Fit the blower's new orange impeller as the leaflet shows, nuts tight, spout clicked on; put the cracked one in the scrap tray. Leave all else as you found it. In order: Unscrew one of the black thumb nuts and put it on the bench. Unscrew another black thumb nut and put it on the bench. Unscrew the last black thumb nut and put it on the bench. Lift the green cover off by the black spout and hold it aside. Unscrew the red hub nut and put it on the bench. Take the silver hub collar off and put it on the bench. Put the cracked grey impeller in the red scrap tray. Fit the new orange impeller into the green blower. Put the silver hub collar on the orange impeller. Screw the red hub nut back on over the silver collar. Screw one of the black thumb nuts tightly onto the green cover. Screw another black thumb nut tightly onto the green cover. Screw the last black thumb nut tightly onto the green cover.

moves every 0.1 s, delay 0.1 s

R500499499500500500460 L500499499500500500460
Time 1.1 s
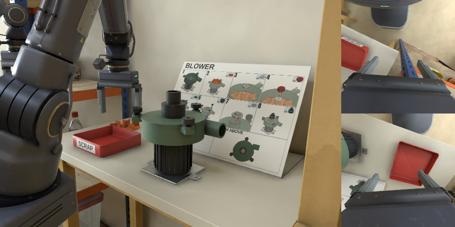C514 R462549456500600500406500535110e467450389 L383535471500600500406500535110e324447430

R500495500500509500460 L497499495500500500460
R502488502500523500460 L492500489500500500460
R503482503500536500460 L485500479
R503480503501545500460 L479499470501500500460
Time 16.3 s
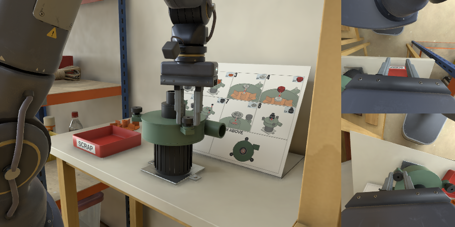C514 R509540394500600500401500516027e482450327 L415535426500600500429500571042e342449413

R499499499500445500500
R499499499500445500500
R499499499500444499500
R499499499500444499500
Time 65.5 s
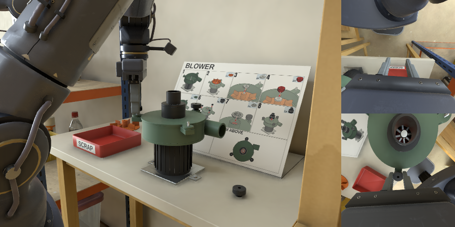C514 R479539421500600500520500402025e494460347 L415535426500600500429500571042e342449413

R500500498500442500500
R500500498500443500500
R500500498500447500511
R500500498500467500500
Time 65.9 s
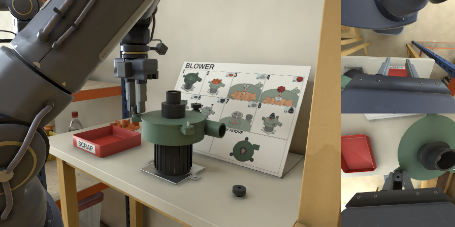C514 R479539421500600500586500449025e499465347 L415535426500600500429500571042e342449413

R500500498500488500500
hold
hold
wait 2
R500499499500524500500
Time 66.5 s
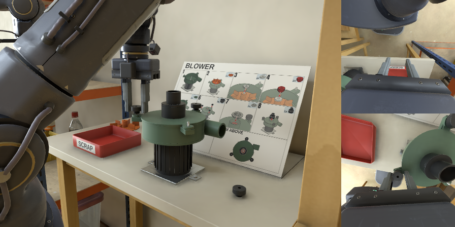C514 R479539421500600500591500459036e500465347 L415535426500600500429500571042e342449413

R499499500500547500500
R499499500500556499500
R499499499500556499500
R500499499501557500500
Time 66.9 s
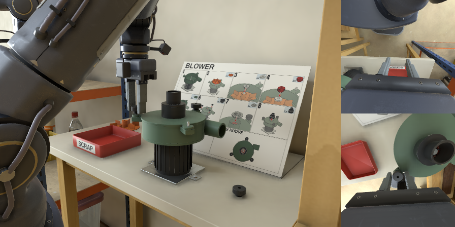C514 R479539421500600499545499411036e494460347 L415535426500600500429500571042e342449413

R500499499500555500500e491493499
R500499499500556500500
R499499499500557500500
R499499499500556500500
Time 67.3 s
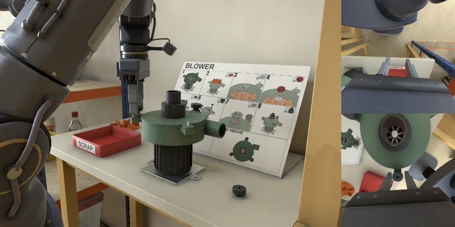C514 R479539421500600500463500407036e489457347 L415535426500600500429500571042e343449413

R499499500500556500500
R500499499500557500500
R500500499500556500500
R499500499500557500500
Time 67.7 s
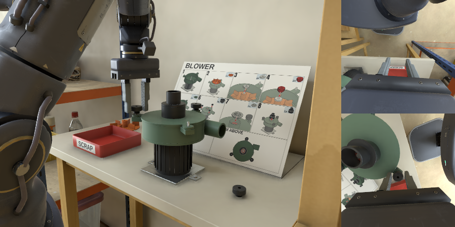C514 R479539421500600500405500468036e484454348 L415535426500600500429500571042e343449413

R499499499500556500500
R500499499500557500500
R500499499500556499500
R499499499500556500500
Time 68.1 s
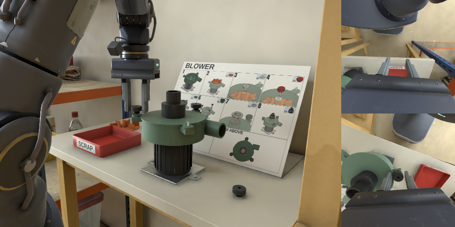C514 R479539421500600500414500551036e478452348 L415535426500600500429500571042e343449413

R499500499501555500500
R500500499500557500500
R499499499500556500500e492498502
R499499499500555500500
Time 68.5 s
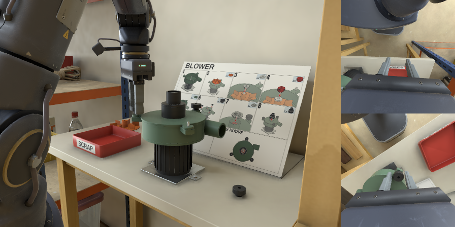C514 R479539421500600500482500598036e474450349 L415535426500600500429500571042e343449413

R500499499500551500464
R500499499500533500500
hold
hold
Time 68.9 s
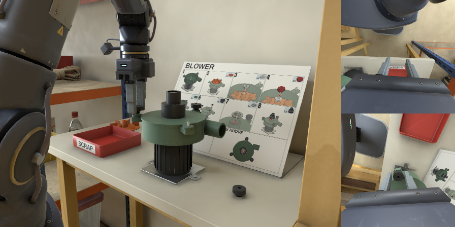C514 R479539421500600500542500591026e471449350 L415535426500600500429500571042e343449413

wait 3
R499500498500500500500
hold
hold
R499500498500476500500
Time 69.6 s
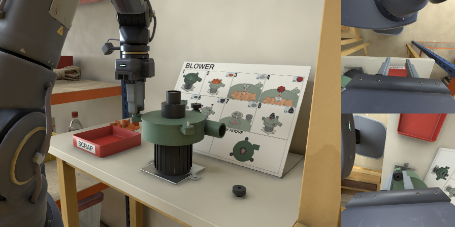C514 R479539421500600500541500591025e471449350 L415535426500600500429500571042e342449413

R499500498500452500500
R499500498500444500500
R499500498500442500500
R499500498500443500500
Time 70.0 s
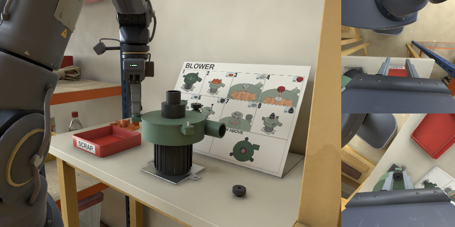C514 R479539421500600500477500597025e476451349 L415535426500600500429500571042e342449413

R499500498500442500500
R499500498500442500500
R499500498500443500500
R499500498500443500500
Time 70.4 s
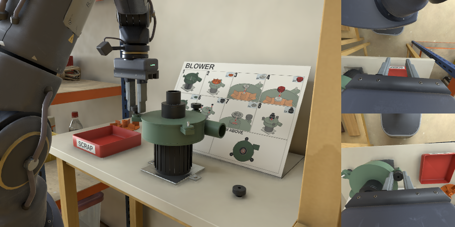C514 R479539421500600500411500545025e480452348 L415535426500600500429500571042e342449413

R500500498500444500500
R500500498500442500500
R500500498500443499500
R500500498500442499500e515508499
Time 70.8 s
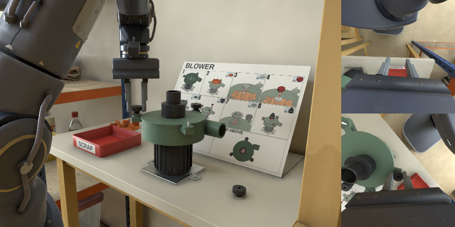C514 R479539421500600500407500462025e485455347 L415535426500600500429500571042e342449413

R500500498500443499500
R500500498500444499500
R500500498500442500500
R500499498500443500500
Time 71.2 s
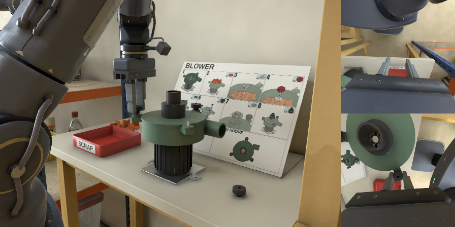C514 R479539421500600500467500406025e491458347 L415535426500600500429500571042e342449413

R500499498500442500500
R500498498500442500500
R500498498500443500500
R500497498500442500500
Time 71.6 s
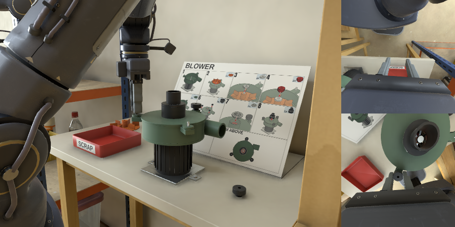C514 R479539421500600500550500413025e496462347 L415535426500600500429500571042e342449413

R500497499500447500500e514512501
R500499499500467500500
R500500499500489500500
hold
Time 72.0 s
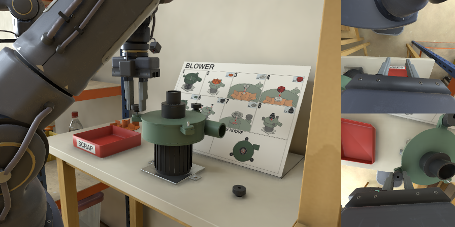C514 R479538421500600500591500458025e500465347 L415535426500600500429500571042e342449413

hold
R500492499
R500483498
R503471495
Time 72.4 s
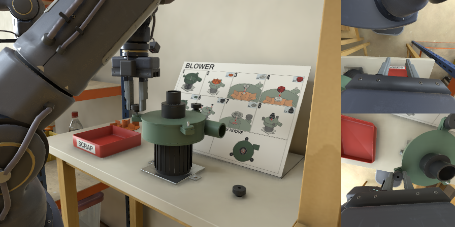C514 R479536421500600500591500459025e499464346 L415535426500600500429500571042e342449413

R509465491500503499500
R520469481500520500500
R529480472500538500500
R533493467500547500500
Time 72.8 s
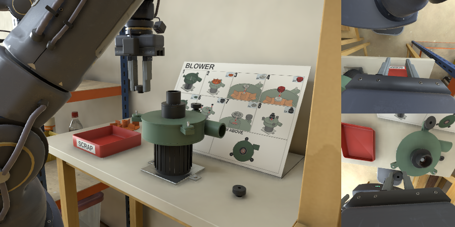C514 R485523415500600500581500441025e495459335 L415535426500600500429500571042e342449413

R535502466500550500500
R536508466500550500500
R535510467499550500500
R535510466499550500500
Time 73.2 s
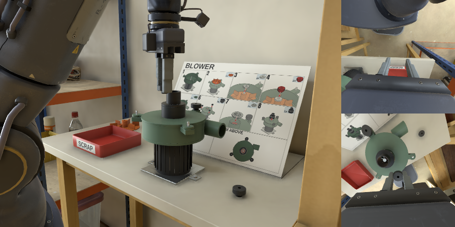C514 R500525400500600500517500401025e488454322 L415535426500600500429500571042e343449413

R534510467500549499500
R535511467500550499500
R533513468500549500500
R531520470500550500500
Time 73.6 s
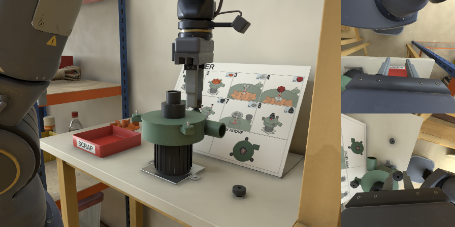C514 R515530385500600500444500417025e483452316 L415535426500600500429500571042e343449413

R528527472500550499500
R522535478499549499500
R517541484500550500500
R510545490500550500500e518509507
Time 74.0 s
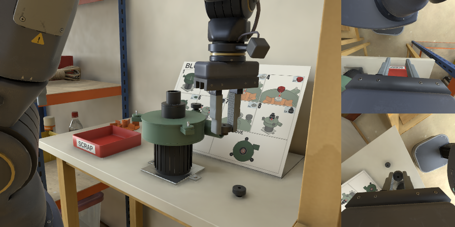C514 R527544374500600500402500478025e486453317 L415535426500600500429500571042e342449413

R504548495500551500500
R501548498500550499500
R499545499500547499500
R499536500501534499500
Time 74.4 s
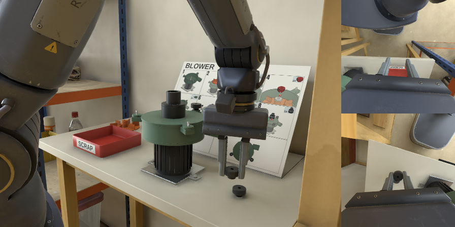C514 R529565372500600499414500551025e495458323 L415535426500600500429500571042e343449413

R499526500501521500500
R499516499500510500500
R499509499500503500517
R499503500
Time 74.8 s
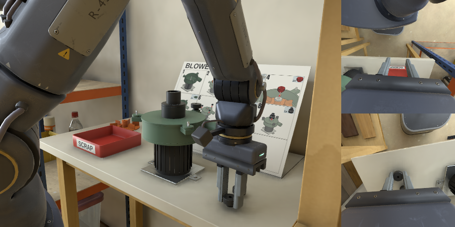C514 R529576372500600500432500573025e499461327 L415535426500600500429500571042e342449413

hold
hold
hold
hold
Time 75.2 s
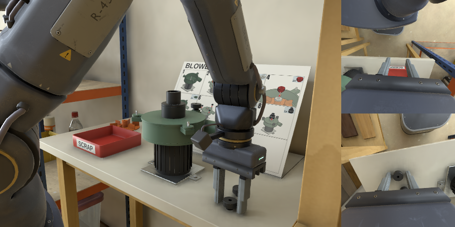C514 R529576372500600500432500573042e499461327 L415535426500600500429500571042e343449413

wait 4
R499500500
hold
R499499500
hold
hold
R499490499
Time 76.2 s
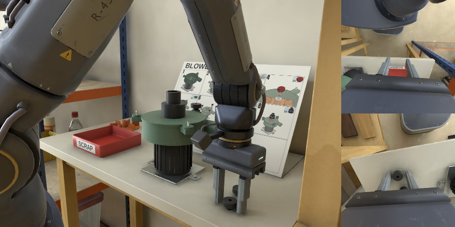C514 R529576373500600500431500573042e499461327 L415535426500600500429500571042e343449413

R499479499
R499467500
R499459501
R498452506500504500500
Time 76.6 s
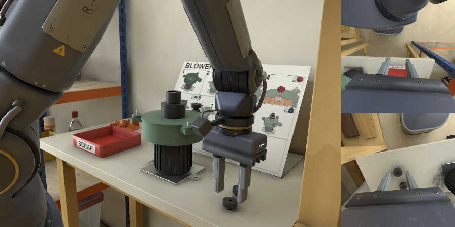C514 R529566373500600500431500573042e492456323 L415535426500600500429500571042e343449413

R497453512500511500500
R495456520500526500500
R493460528500541500500
R492468537500547500500
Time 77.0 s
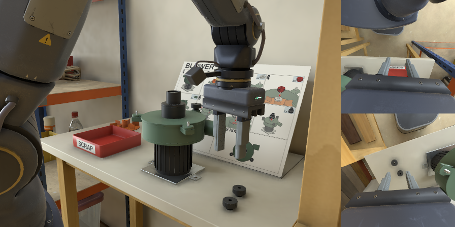C514 R527546380500600500455500589042e486452323 L415535426500600500429500571042e343449413

R491476542500548501500
R490482545500548500500
R490486546500548500500e506506532
R489487549500549500500e505507535
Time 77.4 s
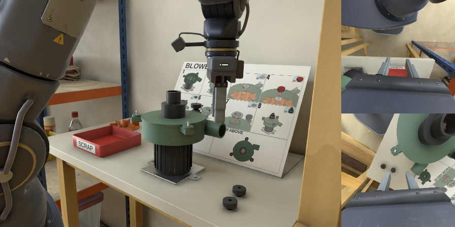C514 R524536399500600500526500597042e488454336 L415535426500600500429500571042e343449413

R489488547500548500500
R489488547501547500500
R490489546501547499500
R490493544500545499500
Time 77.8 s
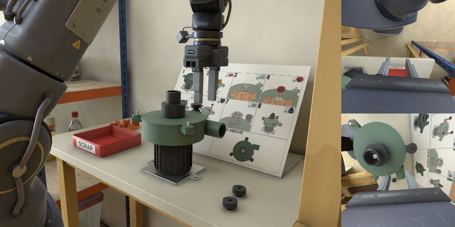C514 R520530420500600500584500555042e487457353 L415535426500600500429500571042e343449413

R491498540500540500500
R495507524501524500500
R498512507501508499500
R499508499
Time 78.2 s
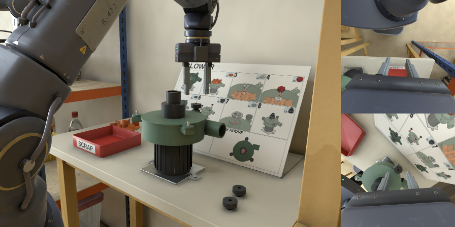C514 R518532434500600500599500510042e485461364 L415535426500600500429500571042e342449413

R500502499
R500500499
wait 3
R500499498
hold
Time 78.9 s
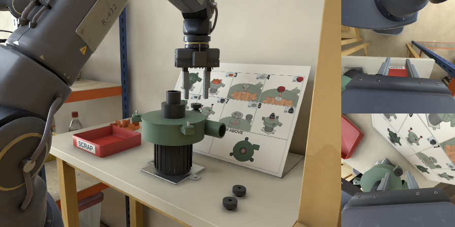C514 R517533434500600500599500511042e485461364 L415535426500600500429500571042e342449413

hold
hold
R500508499
R501516499
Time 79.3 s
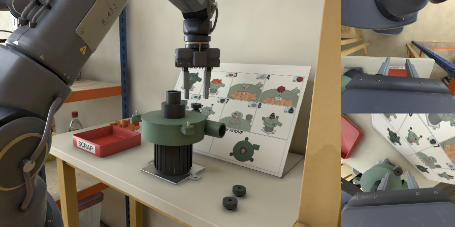C514 R518534434501600500599499511042e485461364 L415535426500600500429500571042e342449413

R501517499
R500512499500500500460
R499506499500500500460
R499501500500500500460
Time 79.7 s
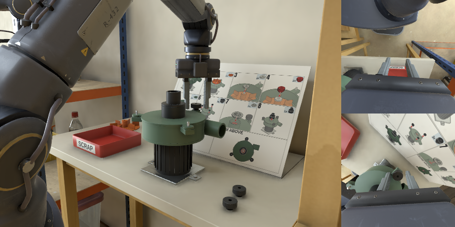C514 R518540434500600500599500511042e486462365 L415535426500600500429500571042e342449413

hold
R500499499500500500461
hold
R500499499
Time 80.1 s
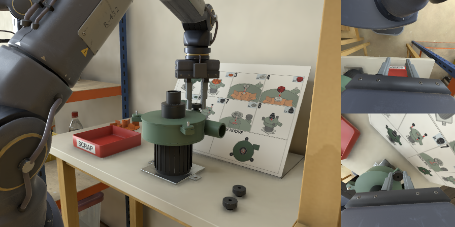C514 R518540434500600499599500511027e486463365 L415535426500600500429500571042e342449413

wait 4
R500499499501477500500
R500499499500453500500e512505494
R500499499500445500500
R500499499500446500500
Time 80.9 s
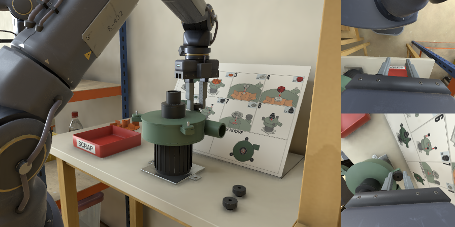C514 R518540434500600500579500562027e490464363 L415535426500600500429500571042e342449413

R500499499500445500500
R500499499500445500500
R500499499500445500500
R500499499500444500500
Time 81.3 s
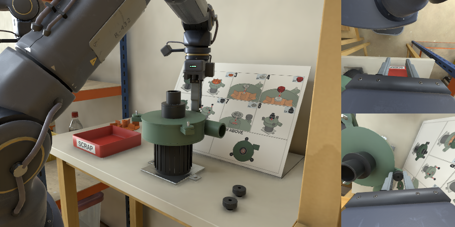C514 R518540434500600500507500600027e494466361 L415535426500600500429500571042e342449413

R500499498500444500500
R500499498499444500500e512509496
R500499498499444500500
R500499498499445500500
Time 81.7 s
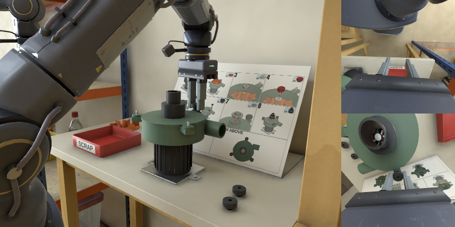C514 R518540434500600500430500571027e498469359 L415535426500600500429500570042e342450413

R500499498499444500500
R500499498499445500500
R500499498499445500500
R500499498500445500500e510509498
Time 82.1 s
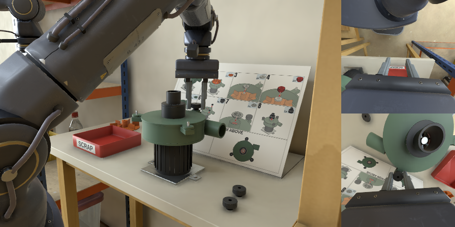C514 R518540434500600500400500495027e502472358 L415535426500600500429500571042e342450413

R500499498500444500500
R501499498500444500500
R501499498500445500500
R501499498500445500500e509509498
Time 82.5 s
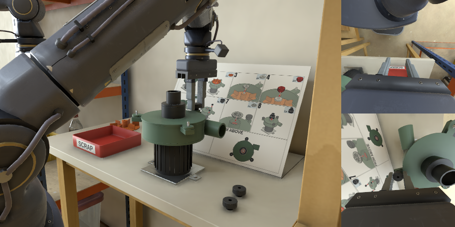C514 R518540434500600500439500421027e505475357 L415535426500600500429500571042e342450413

R501499498500445500500
R501499498500444500500
R501499498500445500500
R501499498500445500500e508511499
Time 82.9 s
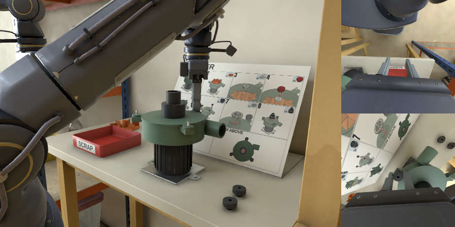C514 R518540434500600500518500402027e509479356 L415535426500600500429500571042e342449413

R501499499500445500500
R501499499500448500510
R501499499500468500500
hold
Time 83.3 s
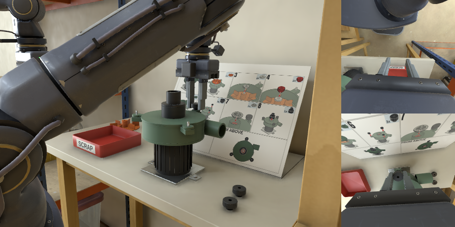C514 R518540434500600500577500436027e511482356 L415535426500600500429500571042e342450413

hold
R499499499500500500500
hold
hold
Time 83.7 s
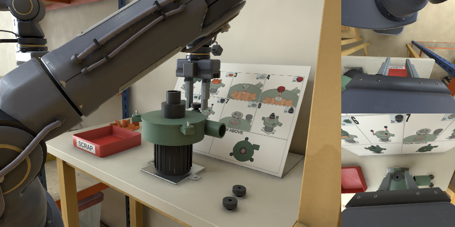C514 R518540434500600500578500437037e511482356 L415535426500600500429500571042e342450413

hold
hold
R500500499
hold
hold
R499500499
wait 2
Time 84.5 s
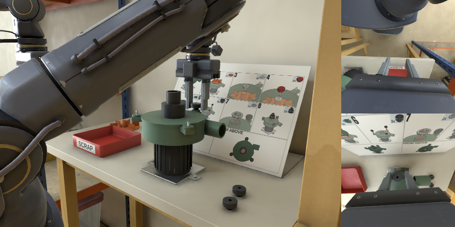C514 R518540434500600500578500437037e511482356 L415535426500600500429500571042e342450413

hold
R499499500500524500500
R499499500500547500500e496494501
R499498500501555499500
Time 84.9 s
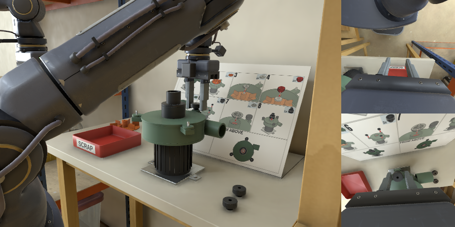C514 R518540434500600500551500414037e510481356 L415535426500600500429500571042e342449413

R499499499500555499500
R499499499500556500500
R500499499500556500500e495495501
R500499499500557500500
